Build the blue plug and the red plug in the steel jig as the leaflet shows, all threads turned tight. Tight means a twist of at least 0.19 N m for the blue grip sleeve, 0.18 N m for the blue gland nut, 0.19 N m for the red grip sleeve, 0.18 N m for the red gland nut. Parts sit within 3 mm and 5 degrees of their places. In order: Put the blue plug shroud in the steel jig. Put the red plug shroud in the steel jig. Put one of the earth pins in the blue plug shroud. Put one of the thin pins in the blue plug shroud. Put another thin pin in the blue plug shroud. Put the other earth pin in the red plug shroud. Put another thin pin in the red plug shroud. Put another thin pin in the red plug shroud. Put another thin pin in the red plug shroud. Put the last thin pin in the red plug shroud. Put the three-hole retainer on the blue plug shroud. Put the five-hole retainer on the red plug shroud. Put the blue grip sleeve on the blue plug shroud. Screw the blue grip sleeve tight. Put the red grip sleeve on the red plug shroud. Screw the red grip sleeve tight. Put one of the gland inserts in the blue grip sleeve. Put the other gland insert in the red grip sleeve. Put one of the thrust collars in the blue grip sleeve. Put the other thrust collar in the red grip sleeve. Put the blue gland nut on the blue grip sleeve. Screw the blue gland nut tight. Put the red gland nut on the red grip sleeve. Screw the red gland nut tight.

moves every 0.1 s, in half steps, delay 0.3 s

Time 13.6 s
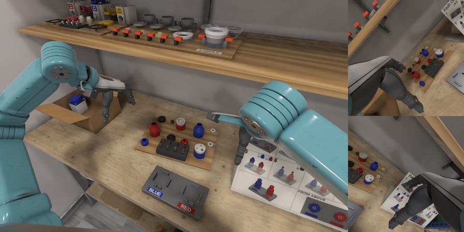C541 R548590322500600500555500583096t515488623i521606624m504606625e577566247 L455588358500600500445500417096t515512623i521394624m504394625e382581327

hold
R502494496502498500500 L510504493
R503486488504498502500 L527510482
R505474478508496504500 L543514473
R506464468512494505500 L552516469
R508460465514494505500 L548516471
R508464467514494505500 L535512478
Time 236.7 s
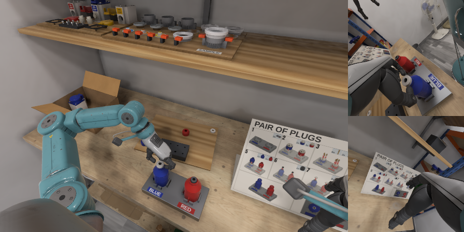C541 R567583279501599514580490560096t515488623i521606624m504606625e574584207 L488634336500600500411500546024t517481607i517426608m507457571e399605354

L501474502m499500501
L500488500
Lm500500501
hold
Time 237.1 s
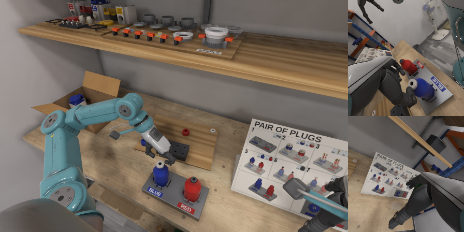C541 R567583279501599514580490560096t515488623i521606624m504606625e574584207 L488626336500600500411500546024t517481607i517426608m507457573e402604355

hold
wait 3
L511490513500494500500i500499500
L522482527500490500500
L538488546500484500500
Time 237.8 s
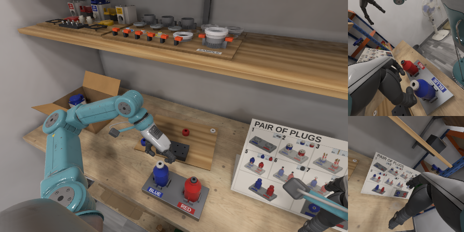C541 R567583279501599514580490560096t515488623i521606624m504606625e574584207 L488625336500600500411500546024t517481607i517426607m506457574e402604355

L553498561500478500500
L563508573500472500500e547498521
L569512580500468500500e550496520
L569516580502466499500e551496517
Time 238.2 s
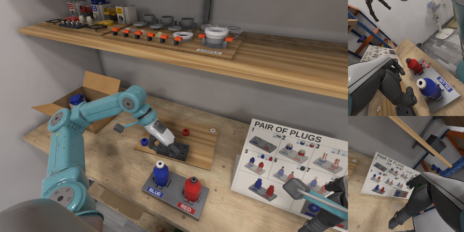C541 R567583279501599514580490560096t515488623i521606624m504606625e574584207 L494623343500600500408500538024t516481607i517425607m506457574e409604359

L567520581502464499500
L566518579502462499500
L565520577502462499500
L565520577502462499500
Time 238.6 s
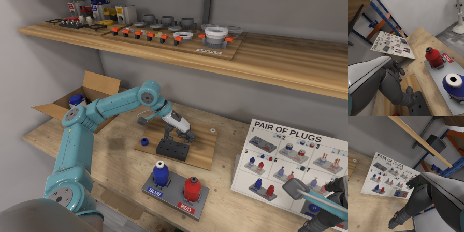C541 R567583279501599514580490560096t515488623i521606624m504606625e574584207 L508625359499600499401499516024t516481607i517425607m506457574e420603362

L564520575502464499500
L564520575502464499500
L564520575502462499500e568494502
L565522577502462499500
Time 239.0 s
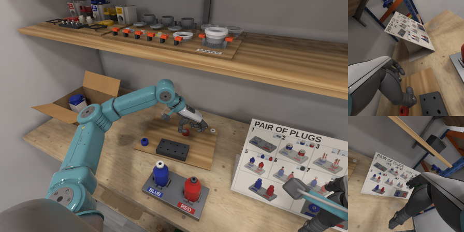C541 R567583279501599514580490560096t515488623i521606624m504606625e574584207 L522629375499600499401499489024t516481607i517425607m506457574e433604364

L565524577504464498500
L564534575502464499500
L563542573502464499500
L559554569502466499500
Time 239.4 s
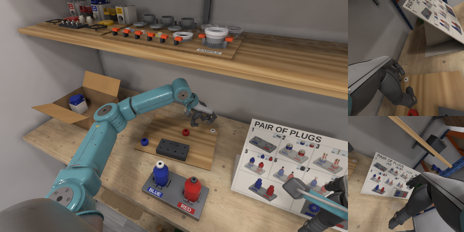C541 R567583279501599514580490560096t515488623i521606624m504606625e574584207 L536634390499600499407499463024t516481607i517425607m506457574e448604364

L550566560504468498500
L536570545504472500500
L523566529503478501500
L512552514502486499500
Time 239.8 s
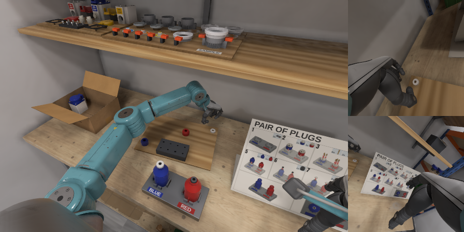C541 R567583279501599514580490560096t515488623i521606624m504606625e574584207 L548643405500600499419499442024t516481607i517425607m506457574e467606359

L505536506502492499500
L501518502502496499500
hold
L500502500
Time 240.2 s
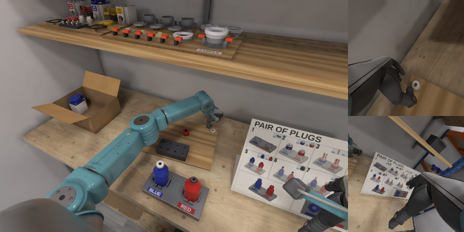C541 R567583279501599514580490560096t515488623i521606624m504606625e574584207 L553656410500600500428500431024t516481607i517425607m506457574e473610356

hold
hold
hold
hold
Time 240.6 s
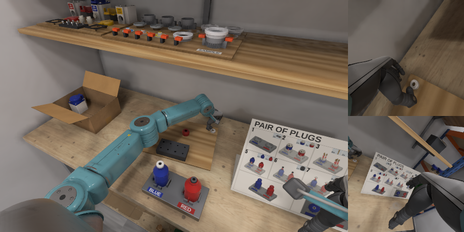C541 R567583279501599514580490560096t515488623i521606624m504606625e574584207 L553657410500600500428500430024t516481607i517425607m506457574e473611356

L500506500
L500516500
L500534500
L500544500
L500540500e500512500
L500528500
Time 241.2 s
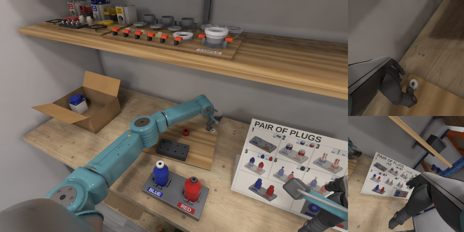C541 R567583279501599514580490560096t515488623i521606624m504606625e574584207 L553660410500600500428500430024t516481607i517425607m506457574e473613356

L500514500
hold
hold
hold
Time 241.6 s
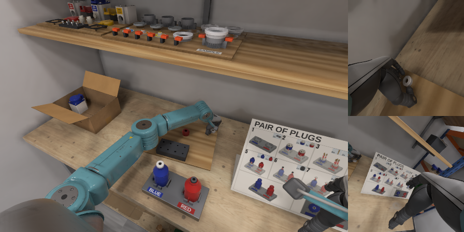C541 R567583279501599514580490560096t515488623i521606624m504606625e574584207 L553667410500600500428500430024t516481607i517425607m506457574e473615356

hold
L500502500
Lt500496500i500505501
hold
Li500505500
Li500505500
Lt501497500i501505500
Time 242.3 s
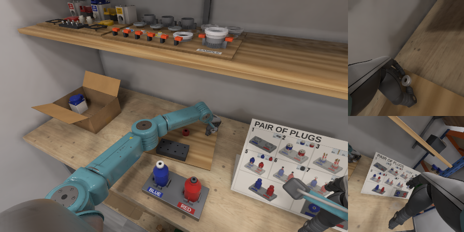C541 R567583279501599514580490560096t515488623i521606624m504606625e574584207 L553667410500600501428500430020t516478607i517429608m506457574e473615356

Li501505500
Lt501497500i501505500
L500502500t500501500i499500500
L500504500t500499499i500501499m500500499
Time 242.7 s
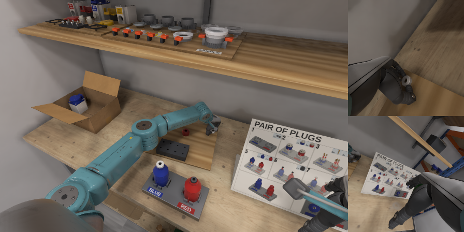C541 R567583279501599514580490560096t515488623i521606624m504606625e574584207 L553667410500600500428500430014t517475607i518434607m506457574e473615356

Lt500497499i500502499m500500497
L500502500t500497499
Lt500497499i501504499m500500497
Lm500500497
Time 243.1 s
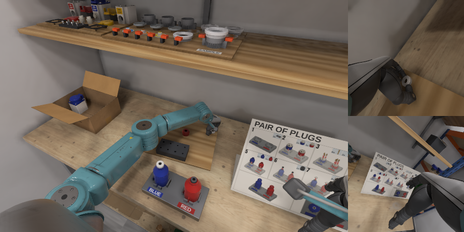C541 R567583279501599514580490560096t515488623i521606624m504606625e574584207 L553668410500600500428500430013t517474606i518435607m506457573e473615356

Lm500500497
hold
Li500504499m500500497
hold
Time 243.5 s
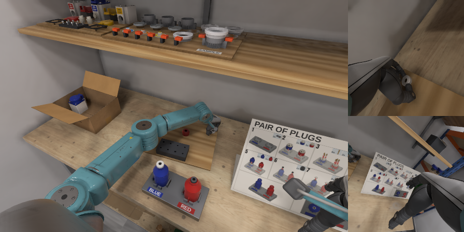C541 R567583279501599514580490560096t515488623i521606624m504606625e574584207 L553667410500600500428500430012t518473606i518435607m507457569e473615356

L500498500
L500480500m500499498
L499458498500502500500
L494432483500510500500
L487418464498516501500
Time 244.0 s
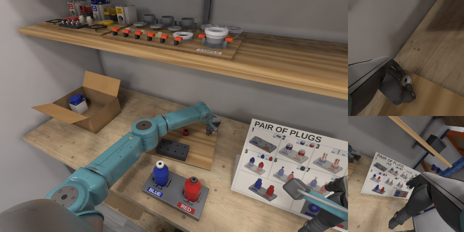C541 R567583279501599514580490560096t515488623i521606624m504606625e574584207 L553667410500600500428500430012t518473606i517435608m507456566e473614356

L478418442498520501500
L469430424500524500500
L463446409500526500500e421482521
L462458401497526499500e428482516
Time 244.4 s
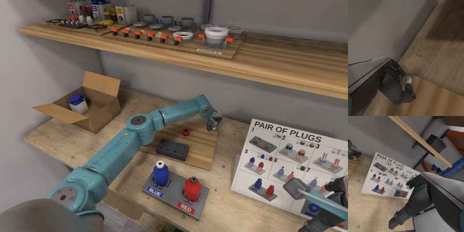C541 R567583279501599514580490560096t515488623i521606624m504606625e574584207 L551653405500600500423500436012t518473606i517435608m507455565e465609360

L460468397498528501500
L459474395498530501500
L458478394496530502500
L458478394496530502500
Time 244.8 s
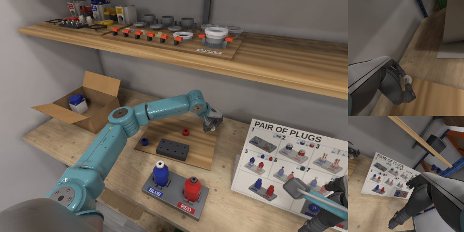C541 R567583279501599514580490560096t515488623i521606624m504606625e574584207 L543642386500600501413501451012t518473606i517435608m507455565e449605364

L461478394498530501500
L461478394498530501500
L460478393498528501500e477486498
L458478394498526501500e481486498
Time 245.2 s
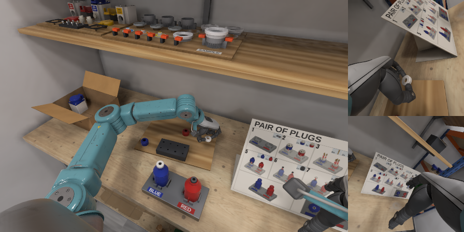C541 R567583279501599514580490560096t515488623i521606624m504606625e574584207 L534637364500600501404500471012t518473606i517435608m507455565e439605365

L460482393498526501500e484486499
L462484396496524502500
L464490406496522502500
L469498419498518501500
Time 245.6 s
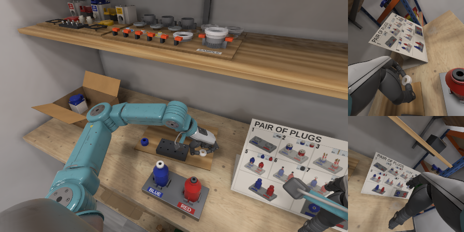C541 R567583279501599514580490560096t515488623i521606624m504606625e574584207 L525632342500600501400500490012t518473606i517435608m507455565e435602364

L479508445498512501500
L490514471498506501500
L496512488
hold
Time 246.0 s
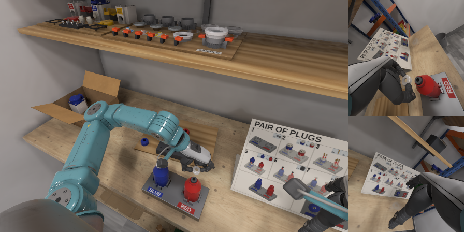C541 R567583279501599514580490560096t515488623i521606624m504606625e574584207 L518630324500600501400500505012t518473606i517435608m507455565e435601364

hold
hold
hold
Lt499499500i501505498
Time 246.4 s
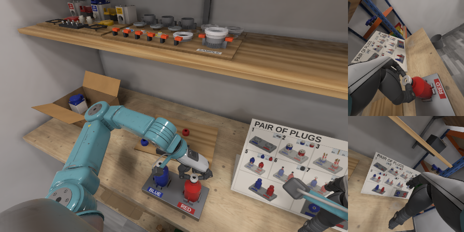C541 R567583279501599514580490560096t515488623i521606624m504606625e574584207 L517632321500600500400500506012t518473606i517435608m507455565e435601364

hold
hold
hold
L501500502
L501502502
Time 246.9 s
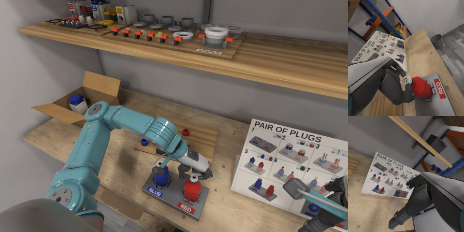C541 R567583279501599514580490560096t515488623i521606624m504606625e574584207 L517632321500600500400500506013t517473607i518435608m507455565e435601364

L501506502
L498508501
L498506501
L500506500
L502510499
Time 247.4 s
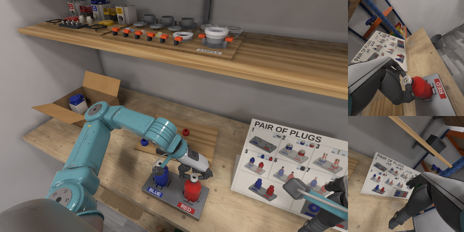C541 R567583279501599514580490560096t515488623i521606624m504606625e574584207 L517633322500600500400500506013t517473607i518435608m507455565e434602364

L500510500
L500506500
hold
hold
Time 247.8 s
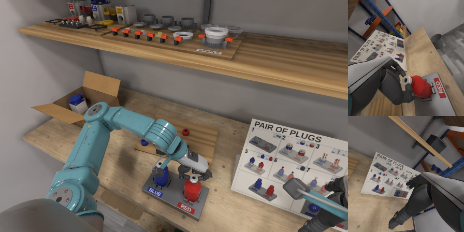C541 R567583279501599514580490560096t515488623i521606624m504606625e574584207 L517635322500600500400500506012t517473607i518435608m507455565e434603364

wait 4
Li500503499
Lt500499500i500501500
Lt500501500i500499500
Lt500502500i500498500
Lt500503500i500498500
Lt500503500i500497500
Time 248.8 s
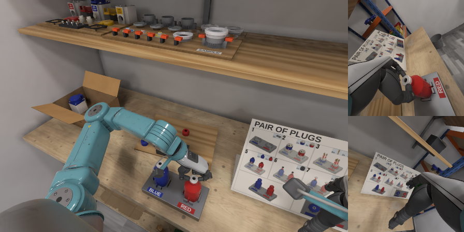C541 R567583279501599514580490560096t515488623i521606624m504606625e574584207 L517635322500600500400500506014t517474607i517434608m507455565e434603364

Lt499506501i499493500m500501503
L500498500t499505500m500501505
L500490500t499503499m500500506
L500476500m500500506
L500462500
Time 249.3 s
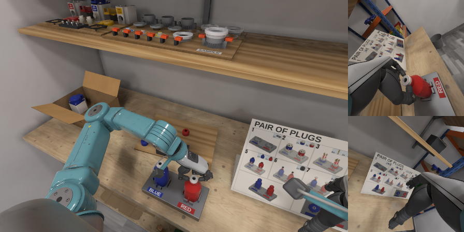C541 R567583279501599514580490560096t515488623i521606624m504606625e574584207 L517635322500600500400500506021t517479607i517428608m507456567e434603364

L500456500
L500462500
L500474500m500500501
L500488500
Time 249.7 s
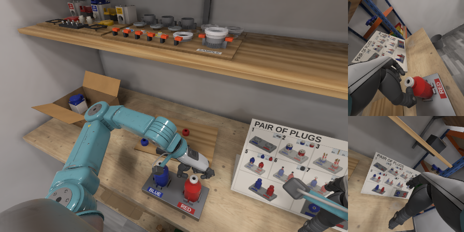C541 R567583279501599514580490560096t515488623i521606624m504606625e574584207 L517630322500600500400500506024t516481606i516426608m506457573e435600364

hold
L500500500
hold
hold
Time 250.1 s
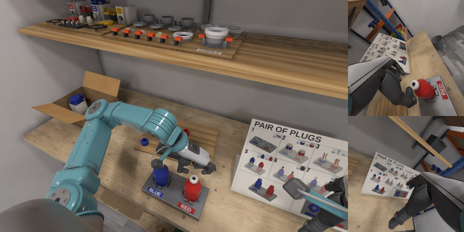C541 R567583279501599514580490560096t515488623i521606624m504606625e574584207 L517625322500600500400500506024t516481606i516426608m506457574e436599364

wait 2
Lt500500502i500499502
Lt501504508i500493510m499499511
Lt501514516i501481517m498490532
Lt500525515i502475513m498462546
Lt500525508i505481506m499441537
Lt500517501m500457518
Lt499508498i503496499m500475501
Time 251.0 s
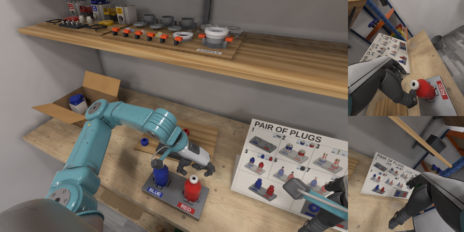C541 R567583279501599514580490560096t515488623i521606624m504606625e574584207 L517625322500600500400500506055t517495622i517405625m504445609e436599364

Lt498503499m500489499
hold
Lm500496500
Lt500496501i500499500m500500499
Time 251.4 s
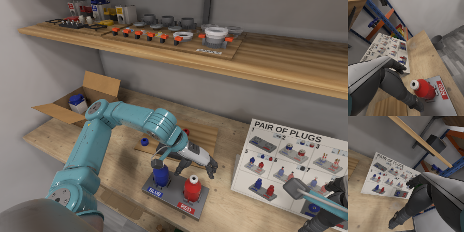C541 R567583279501599514580490560096t515488623i521606624m504606625e574584207 L517625322500600500400500506096t516512623i521398625m504398625e436599364

L493494508t500489502i500504500m500506500
L483484520t500487501i500510500m500512500
L467484541500502500500t500487500i500512500m500513500
L450494561500504500500t500489500i500510500m500512500
L436504574500506500500t500488500i500511500m500512500
